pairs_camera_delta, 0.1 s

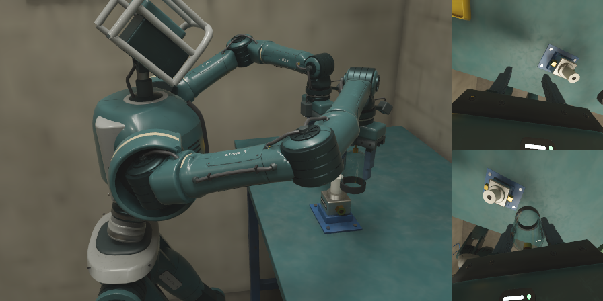R 295 44 1000, 5 91 42, 70 26 -66, 55. L 255 -31 1218, 5 91 41, 27 38 -89, 62. Base. Camera 670, -5 -91 -42

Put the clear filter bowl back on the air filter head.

R: position x=-5 y=-20 z=+48 rotation rx=-0.3 ry=-4.1 rz=-1.9 grip=-10 | L: position x=-11 y=-25 z=+42 rotation rx=+0.2 ry=-0.1 rz=+0.2 | base forward=+0 left=+0 turn_left=+0.0
